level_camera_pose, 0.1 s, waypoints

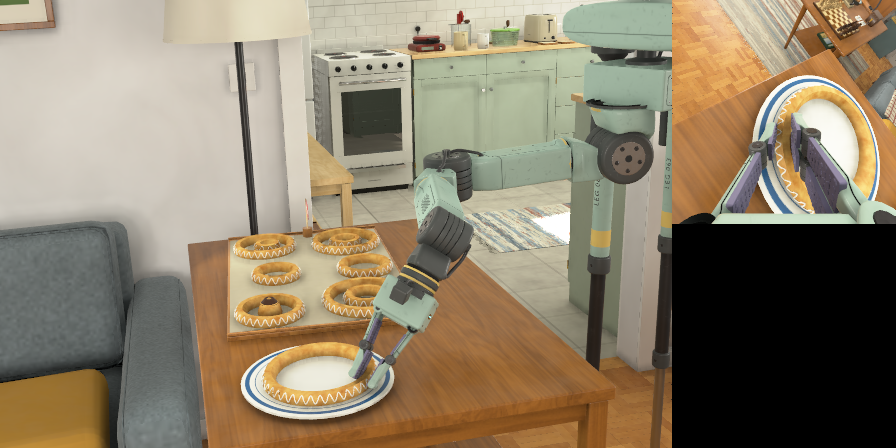R 19 575 1099, -54 76 -36, -82 -37 43, 17. Base. Camera 614, -1 29 96, 100 5 0
R505644525446576464418463543017 B500500500

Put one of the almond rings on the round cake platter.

R505644525446576464418463544025
